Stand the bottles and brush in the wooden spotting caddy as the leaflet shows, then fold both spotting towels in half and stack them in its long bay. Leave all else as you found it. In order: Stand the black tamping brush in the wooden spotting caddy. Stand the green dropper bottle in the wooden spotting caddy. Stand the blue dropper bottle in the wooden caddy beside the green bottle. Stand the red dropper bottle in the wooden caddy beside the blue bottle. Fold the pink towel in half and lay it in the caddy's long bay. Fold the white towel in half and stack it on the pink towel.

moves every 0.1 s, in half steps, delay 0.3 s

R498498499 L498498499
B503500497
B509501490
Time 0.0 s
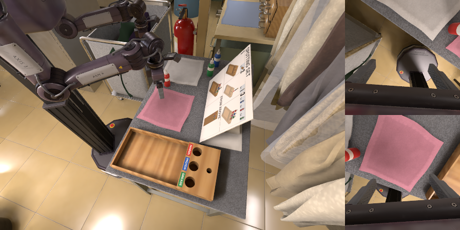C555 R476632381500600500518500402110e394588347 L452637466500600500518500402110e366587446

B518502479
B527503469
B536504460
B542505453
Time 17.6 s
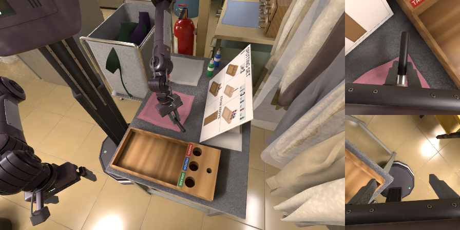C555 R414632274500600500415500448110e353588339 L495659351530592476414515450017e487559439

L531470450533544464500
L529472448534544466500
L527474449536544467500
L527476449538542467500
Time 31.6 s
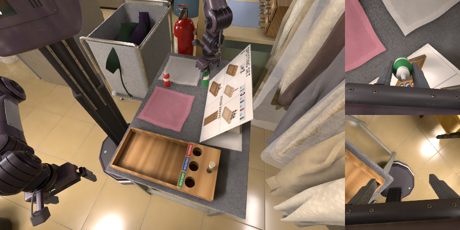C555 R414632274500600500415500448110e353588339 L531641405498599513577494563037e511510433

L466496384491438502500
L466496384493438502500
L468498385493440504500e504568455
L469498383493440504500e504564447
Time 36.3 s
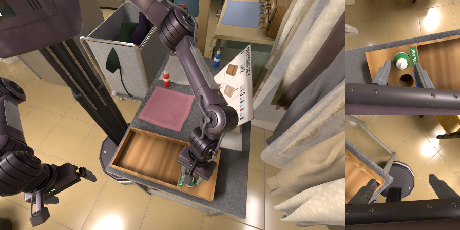C555 R413632274500600500415500448110e352588339 L507649286487597479417501556049e499559371

L520474622505556489500
L522480621505560489500
L523484619505562491500
L524486621507562491500
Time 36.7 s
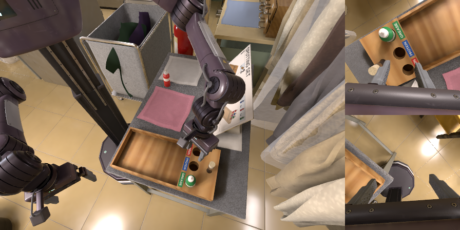C555 R414632274500600500415500448110e352588340 L512638307489598485441506581058e508554389

L526488622508562492500
L526490622508562494500
L527492620507562496500
L528494620507562498500
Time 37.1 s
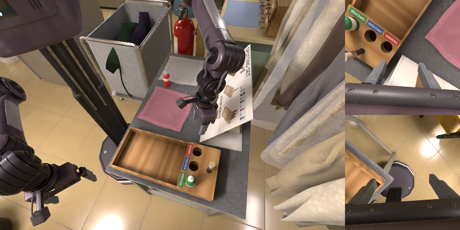C555 R414632274500600500415500448110e353588339 L517635334492599493484506599066e513544408

L531494619507560498500
L533494619509558498500
L531496619508558500500
L531496617508556502500
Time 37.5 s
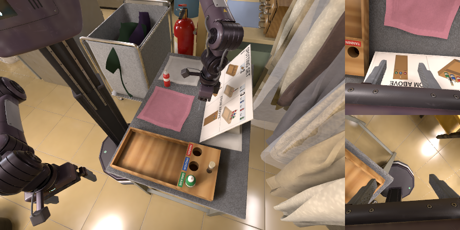C555 R414632274500600500415500448110e353588339 L524633361494600502532500595066e514530423

L533498619508554502500
L535500620508552502500
L535500618507548504500
L538500617507544504500
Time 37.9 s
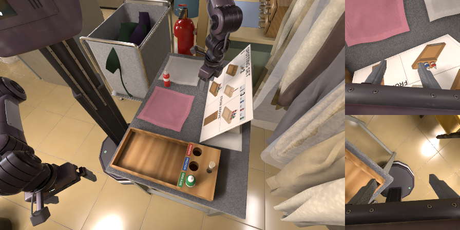C555 R414632274500600500415500448110e353588339 L532633387497599510569495572066e511515432

L536500616507542504500
L536502616507540504500
L538504617507538504500
L538504615507534504500
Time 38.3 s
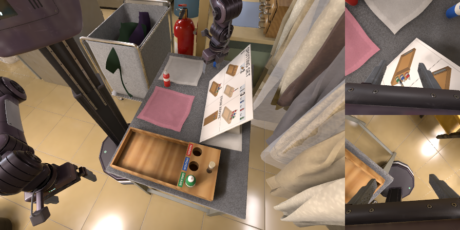C555 R414632274500600500415500448110e353588339 L541633413499599517591494542066e509505435

L538506615507530504500
L537510610505528504500
L536512602505524504500
L528514578503518503500
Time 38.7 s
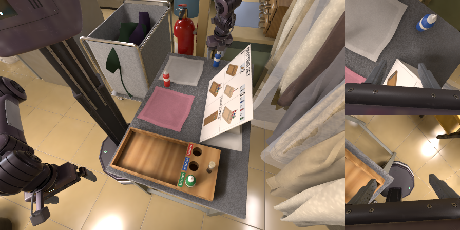C555 R414632274500600500415500448110e353588339 L550634439501598522599496514066e509503434

L516514552501512502500
L506506524
L498500506
hold
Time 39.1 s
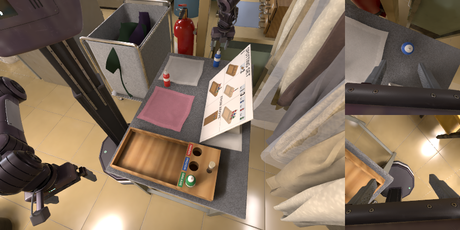C555 R414632274500600500415500448110e353588339 L558637461502597525600500496066e510509434

hold
L498498501
hold
L499508504
